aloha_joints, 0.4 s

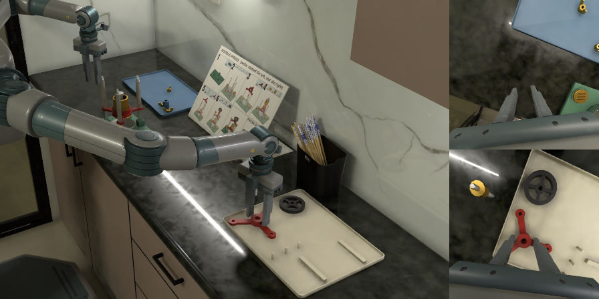R joints 82 64 -90 64 90 -81 -14, 623 -642 28, 0 0 -100, 24 -97 0, 51. L joints 95 64 -98 118 -91 86 -97, 518 360 96, 0 1 -100, 49 -87 0, 37. Torso joints 670. Base. Camera -241 -1807 1140, 46 72 -52, 85 -53 1
[1.651, 1.115, -1.714, 2.052, -1.580, 1.493, -1.694, 0.29, 1.424, 1.113, -1.569, 1.111, 1.574, -1.422, -0.245, 0.40, 0.670, 0.000, 0.000, 0.000]

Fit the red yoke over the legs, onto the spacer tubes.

[1.651, 1.115, -1.714, 2.052, -1.580, 1.493, -1.694, 0.29, 1.418, 1.111, -1.568, 1.108, 1.574, -1.416, -0.246, 0.40, 0.670, 0.000, 0.000, 0.001]
